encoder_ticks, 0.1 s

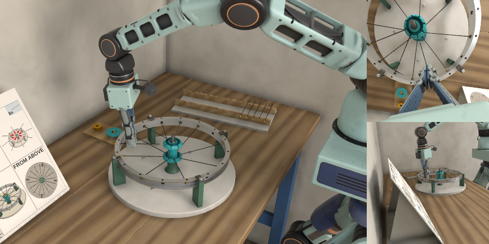R joints -38 59 -34 72 32 64 -22, 587 187 102, -8 -4 -100, -38 92 0, 0. Torso joints 357. Base. Camera -19 967 752, 42 -75 -51, -86 -51 3
1615,2714,1656,2870,2407,2778,1797,0,357,0,0,2048

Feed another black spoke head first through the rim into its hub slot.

1643,2764,1659,2760,2385,2899,1830,0,357,0,0,2048
